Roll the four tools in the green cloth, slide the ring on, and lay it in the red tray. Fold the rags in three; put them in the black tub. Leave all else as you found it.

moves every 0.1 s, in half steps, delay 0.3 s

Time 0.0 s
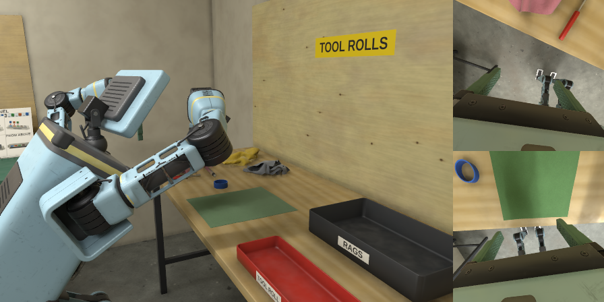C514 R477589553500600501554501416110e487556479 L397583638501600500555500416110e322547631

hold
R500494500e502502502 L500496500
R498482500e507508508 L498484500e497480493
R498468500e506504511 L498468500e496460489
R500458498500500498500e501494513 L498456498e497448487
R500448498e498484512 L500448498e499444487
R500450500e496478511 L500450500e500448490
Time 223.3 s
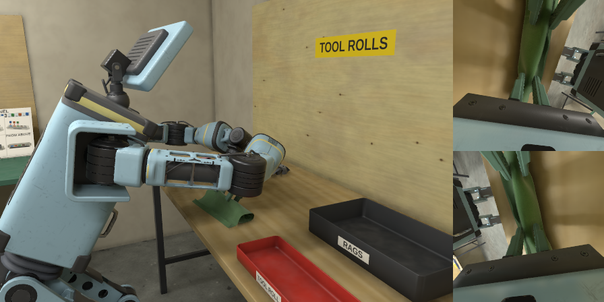C514 R499621540440579491573559535019e509575471 L489621565455580460427441466014e445579622

R501494504490504520497 L503496507491504523497e519500467
R499496504490502518500 L501496504492502519500e517490475
R498496502493502515497 L500496502495502515497
R498498500496502509500 L500498502496502507500
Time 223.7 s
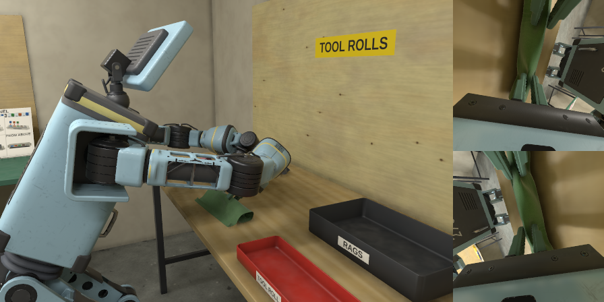C514 R499620541429569488564571528013e507578477 L490620566442569456436428472008e449580616

R500500500500500502497
R500500500500500500500
R500500500500500500497
L500500500500500500520
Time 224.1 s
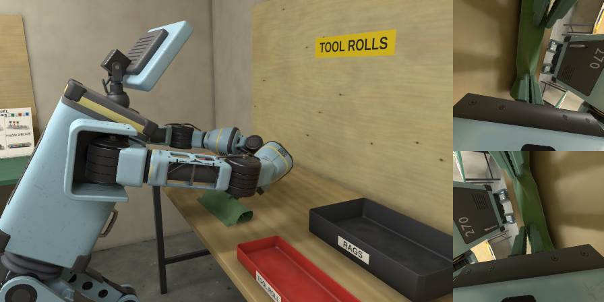C514 R499620542423563486559577525003e507579480 L490619566437563455441423475002e450579613

hold
L502498500500500500540e504488499
L505498503502500498526
R500500500500500500507 L507496506502500498516
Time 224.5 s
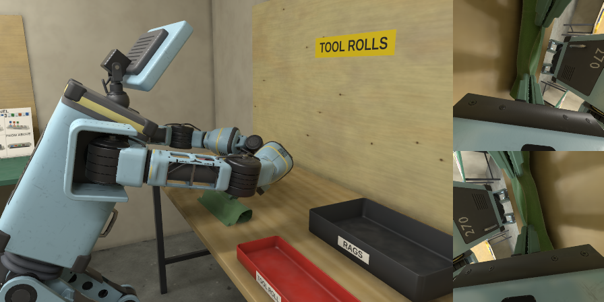C514 R499620541423563486559577525002e507579480 L490619566437563455441423475018e450579613

L505494505501498494500
L507490506502498490503
L507488506505498485500
L509486506507496477500
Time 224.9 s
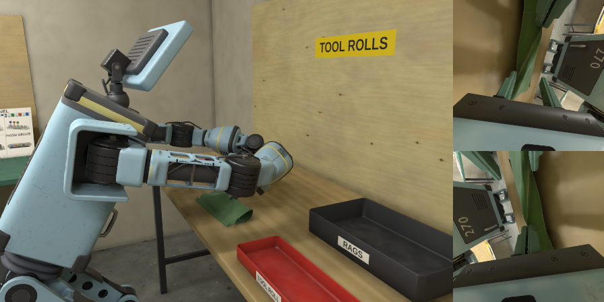C514 R499620541423563486559577525002e507579480 L491618567439565455439425474048e451577613

L509484508506494473500
L507486506506496471503
L507490504507496469500e475480540
L506494501506498471500e476480536
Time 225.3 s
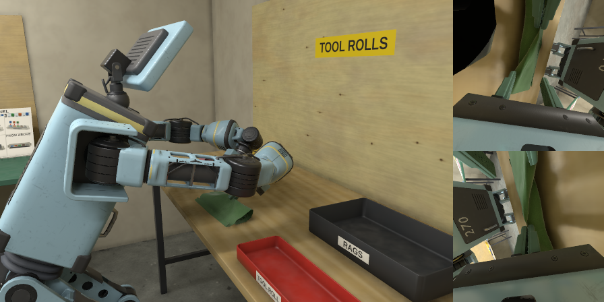C514 R499620541423563486559577525002e507579480 L492615569451575456429436470051e447573620

L504496501506498471500
L500498498506500471500
L501498496507500469500
L499498494508498469503
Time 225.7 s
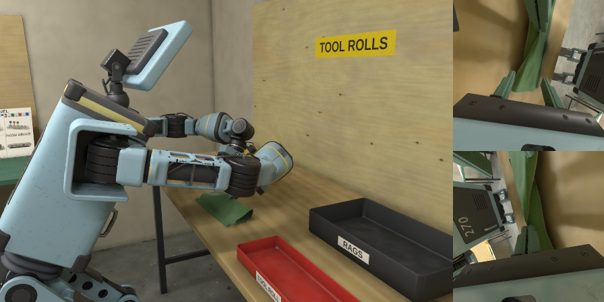C514 R499620541423563486559577525002e507579480 L494614569470586460417455466054e442570628

L497498493509498467500
L495498493509500467500
L493498492509500467500e474486525
L495496493509500467500e477484522
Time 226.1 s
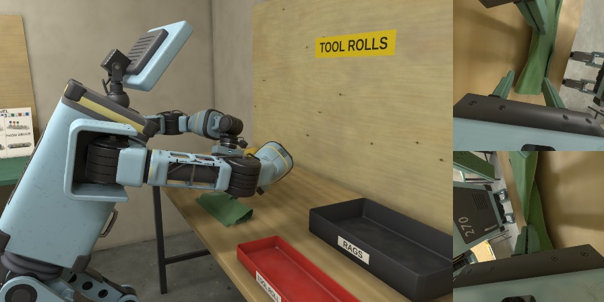C514 R499620542423563486559577525002e507579480 L493614568492593465410478463057e437568634

L495498493509498467500
L495498493508498469500
L497498495510498469500
L497498495510498471500
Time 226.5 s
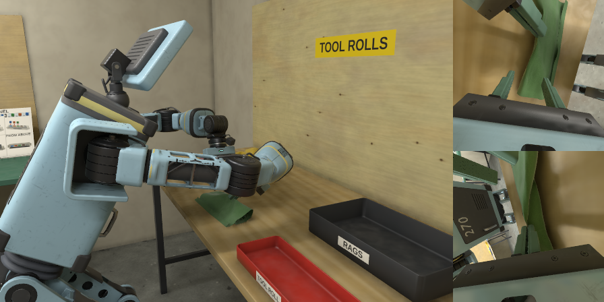C514 R499620542423563486559577525002e506579480 L492613566516595472408504462057e432566639

L497498493510498469500
L499500494513498468500
L500502492513500468500
L500502492515500466500e502504500
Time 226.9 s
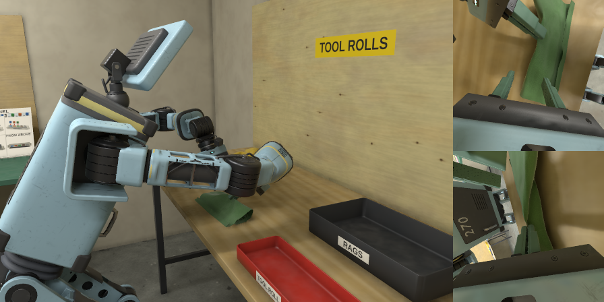C514 R499620542423563486559577525002e506579480 L492613565538590479412528462057e429565641

L500502492516500464500e508508491
L500502490516500464500e510516490
L502504490516500464500e513524486
L502504490516500464500e513528486
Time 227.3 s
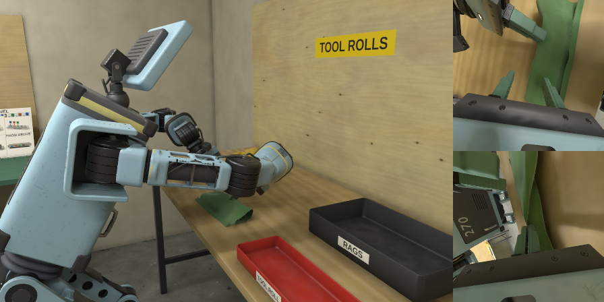C514 R499620542423563486559577525002e507579480 L491613563562578490424556467057e430567641

L502504490515500466500e516526481
L500504488515500468500
L502504488512500472500
L502504488509500477500
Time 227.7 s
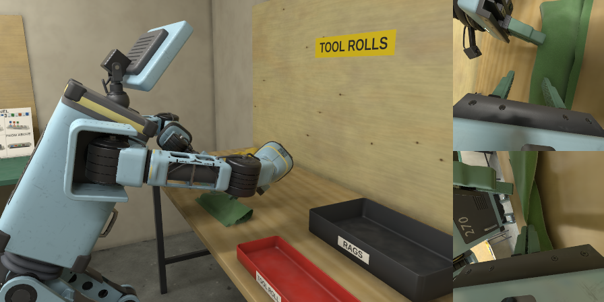C514 R499620542423563486559577525002e507579480 L492614561580560498441577475057e433572638

L504506491508500481500
L506506491507500485500
L509508494506500491500
L515510495504500493500
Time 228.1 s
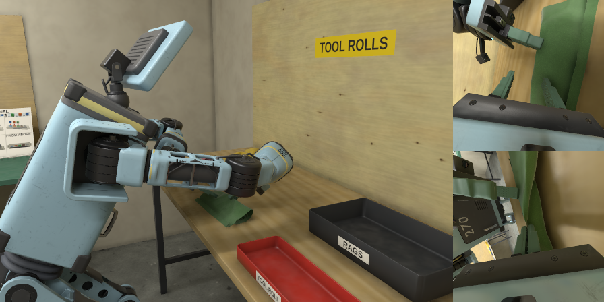C514 R499620542423563486559577525002e507579480 L492615559588548501453586480057e436578634

L521512496503500495500
L527512499501500496500
L525510499501500496500
L518506500
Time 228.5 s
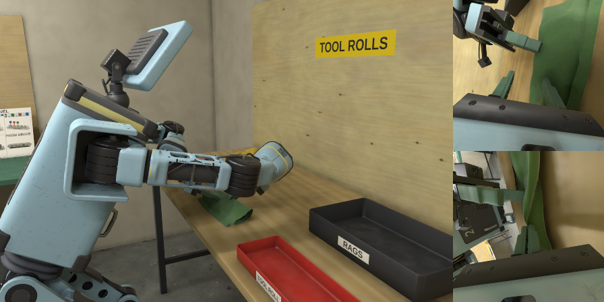C514 R499620542423563486559577525002e507579480 L495617558591542502459590483057e437580631

L510506500
hold
hold
hold
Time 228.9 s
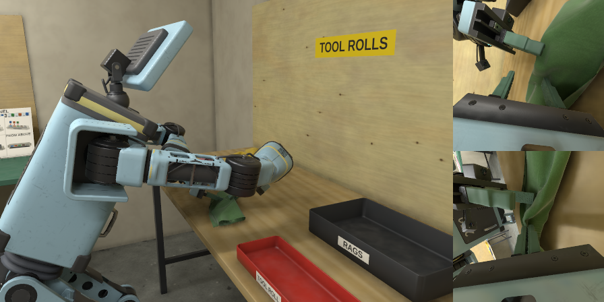C514 R499620541423563486559577525002e507579480 L499618558592540503461590483057e438581631

hold
hold
hold
hold
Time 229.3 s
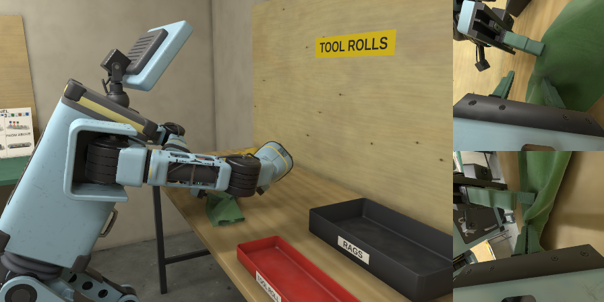C514 R499620541423563486559577525002e507579480 L499618558592540502461590483056e438581631

R500500500500500500490 L500502500
L500500500
L500496500e504490499
L500490500
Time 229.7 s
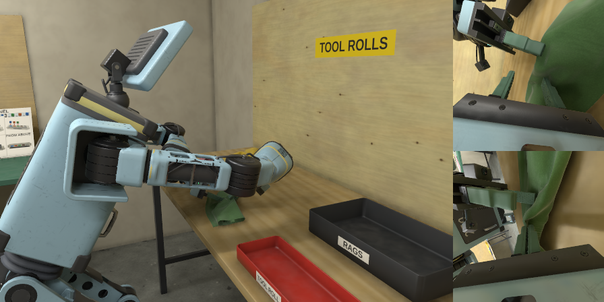C514 R499620541424563486559577525002e507579480 L499618558592540503461590483057e438581631

L498484498
L498480500
L498478500
L498480500
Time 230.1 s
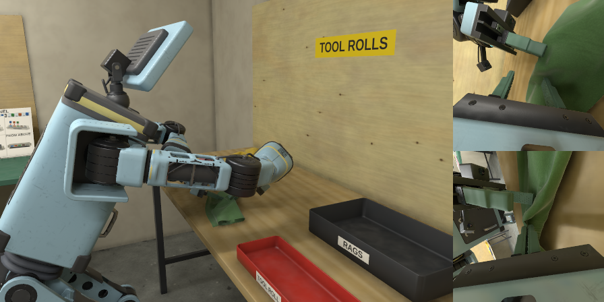C514 R499620541423563486559577525002e507579480 L499617557591540503460590483057e438579630

L498480500
R500502500 L500482502
R500504500 L500484502
R500506502 L500486502
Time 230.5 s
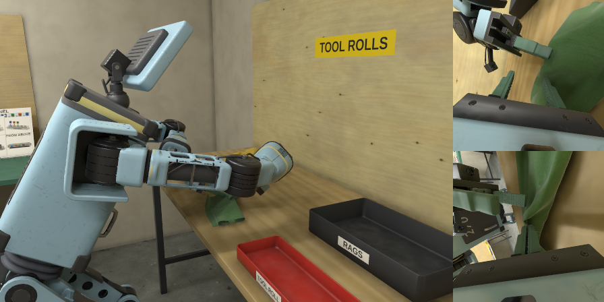C514 R499620541423563486559577525002e507579480 L499612557591540503460590483057e438577631

R500508502 L500486502
R500510500 L501484504
R500510500 L501484504
R500508500 L499488506e497486505
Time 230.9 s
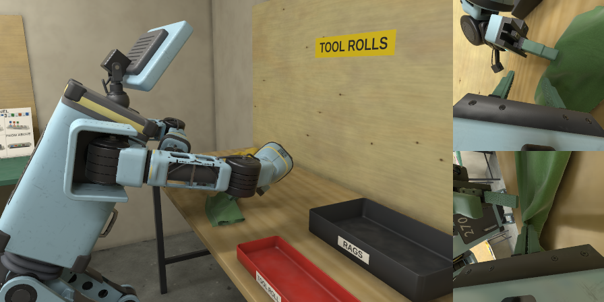C514 R499621542423563486559577525002e506580480 L499608558591541503460590483057e438575632

R500506500500500500510 L499490506e497486505
R500504500500500500508 L499492506e497490505
R500502500500500500516 L500494508
R500500500 L500498508
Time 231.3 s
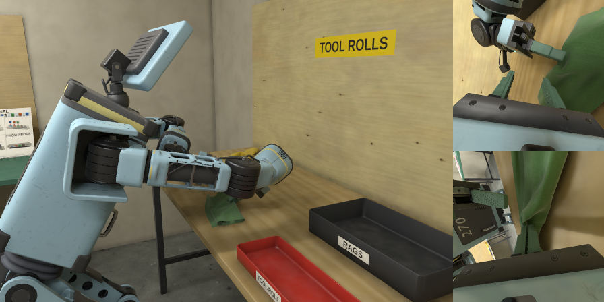C514 R499622542423563486559577525002e506580481 L499606559591540502460590483057e438573633

R500500500500500500513 L500500510500502502497
R502498500 L500502512499502506497
R504496501 L501502516496502509500
R511486504 L502504519496504511500
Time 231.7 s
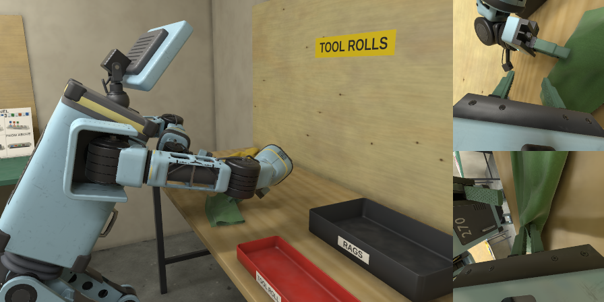C514 R499623542423563486559577525014e506581481 L499605561591541502460590483054e436572635

R517478506e501474513 L504504521493506515500
R520474504e501470513 L503504523492506519500
R518474502500500500504 L503506525492506521500
R511478496500500498500 L503508527489508522500
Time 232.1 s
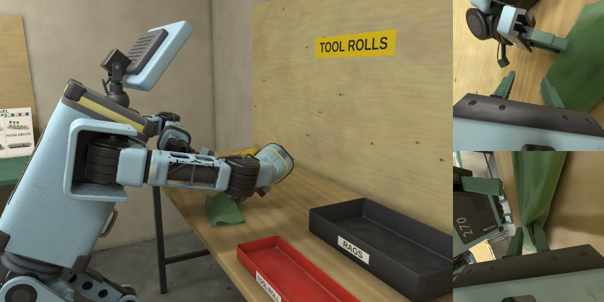C514 R501620542423563486558577525023e506578483 L499606565587549498452586481054e431569639

R504482489503502496504 L502508529488508526500
R502484482506506493500 L500506531488508528500
R501486478509508488503 L500506529488510530500
R499486475511510484500 L500508529487510532500
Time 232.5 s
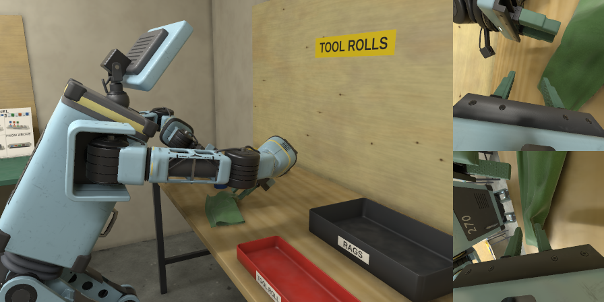C514 R504615542424564487560576526031e507574482 L500607570577563489437574478054e424564645

R497488473512512482503 L501506527485510532500e482466508
R496488471515514479500 L501506527485510532500
R494488468517514477504 L499506526485510532497
R494490468517516475500 L499506524487510532500
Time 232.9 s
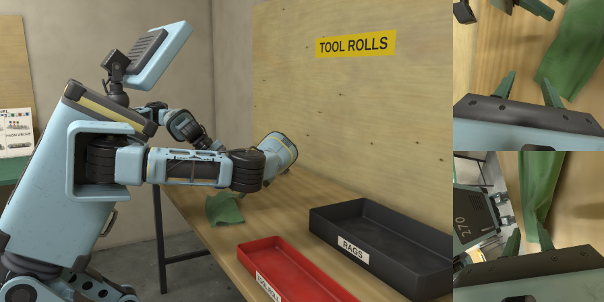C514 R503613536431573498570567526037e510572467 L500609577560577477420556477054e419557648

R494490470520518473503 L499502524487510532500
R496490471520518473500e488482410 L496504520485510532500
R495492473518516473503 L494504517486510530500
R498492479517516475500 L495502513488510528500
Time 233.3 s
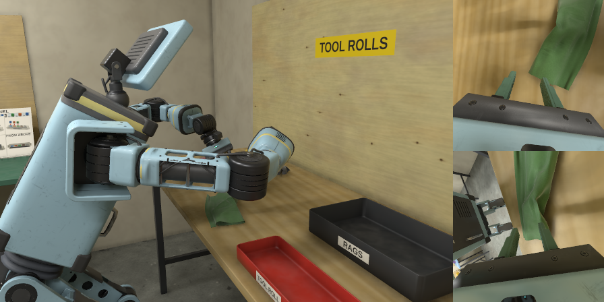C514 R502610530448584515584548524044e509570447 L500609582539585465408533478051e418556648

R499492484517516475504 L496500509488508528500
R500496488517514479500 L497500505489508524500
R502496492514512480500 L495500503492508521500e519504488
R501498496508506489500 L497500504495504513500
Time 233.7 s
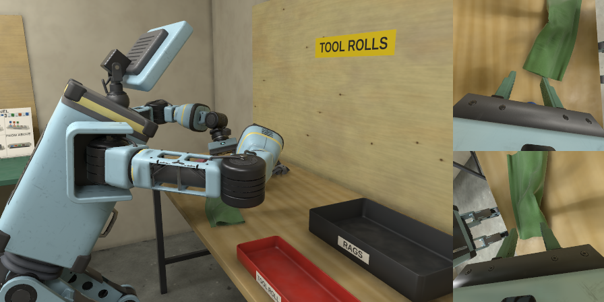C514 R501609524470589534595525517051e505567431 L499609585515587454402508483051e422559647

R500498500503502496500 L500500500
L500502500
hold
R500502500500500500496
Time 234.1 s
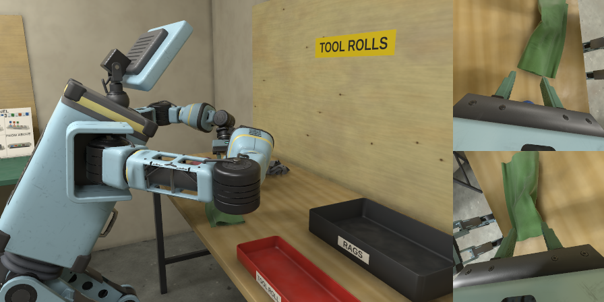C514 R502608524478589540597517514051e503567426 L498609586507587450401500486051e425559645

R497504504496500499500
R494506507493500496496
R489508516489502494500
R481512525487502493497
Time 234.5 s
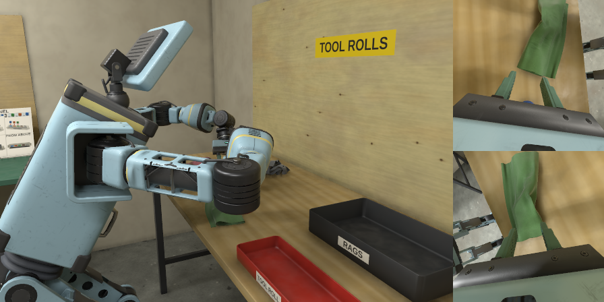C514 R501609524479590539598517514047e503567426 L498610586507587451401500486051e425559645

R473516531485502493500
R470518535485502493497
R468520538483502492500
R467520542483502492497e516488579
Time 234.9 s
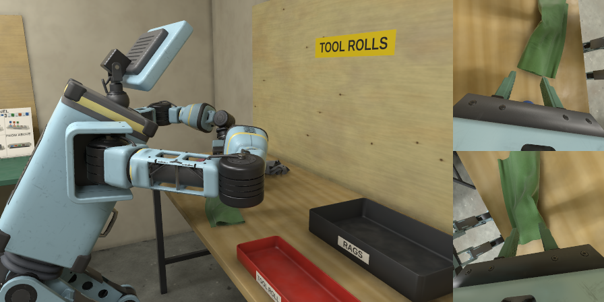C514 R498611529484594531598514511041e507566435 L498610586507587451401500486051e425559645

R464520544484502490500e513486586
R465520542484502490497e507490585
R467520540483500492500e503492584
R470518537485500493497
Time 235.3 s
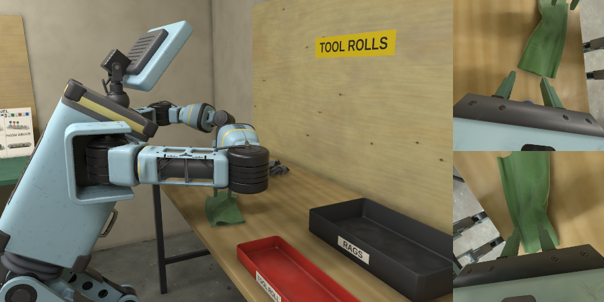C514 R491616538490598519599509508035e510564451 L498610586507587451401500486051e425560645

R473516531485502493500
R478510526487502493497
R484510519489502494500
R492506511491502494500
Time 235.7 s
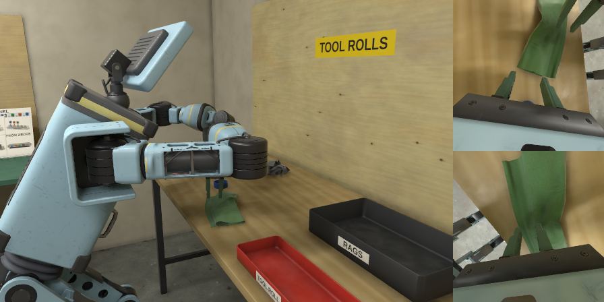C514 R484620546496600507600503507029e510562469 L498610586507587451401500486051e425560645

R495502505
hold
hold
hold
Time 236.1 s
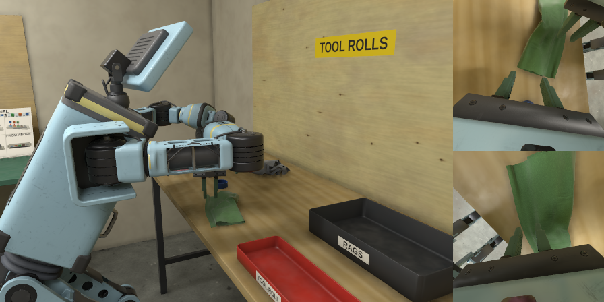C514 R482621549500600500600500505026e509562476 L498610586507587451401500486051e425559645

R501504506
R499510514
R497516524500502500500
R498518528
R497520526
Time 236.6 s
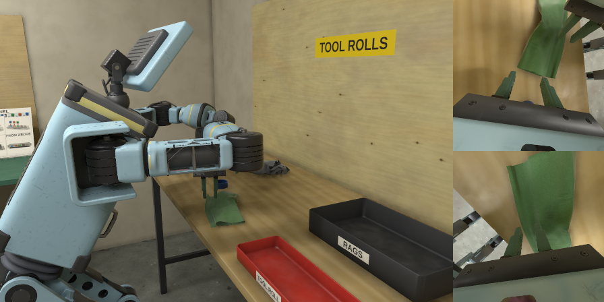C514 R482621550500600500600500505026e509562478 L498610586507587451401500486051e425560645

R498520520
R497518514500502500500
R500516508
R499514504500500500500
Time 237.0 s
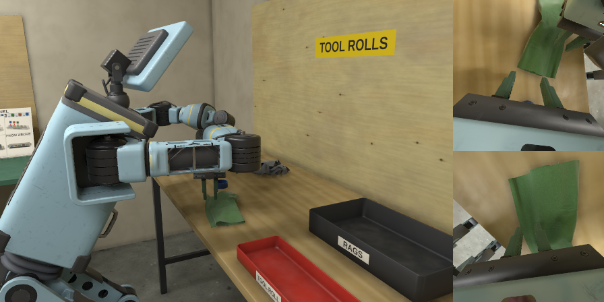C514 R481626555500600500600500505026e508565483 L498610586507587451401500486051e425560645

R500512502
R500510502
R500508500
R500504500
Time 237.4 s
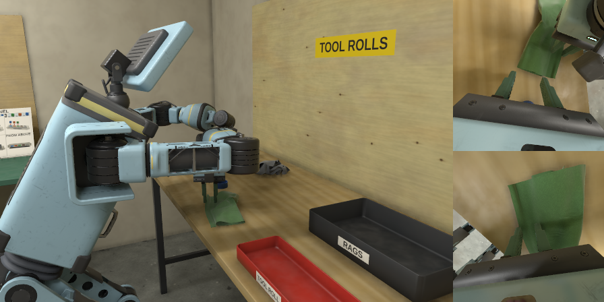C514 R481629557500600500600500504026e507567484 L498610586507587451401500486051e425559645

hold
hold
hold
R500502500
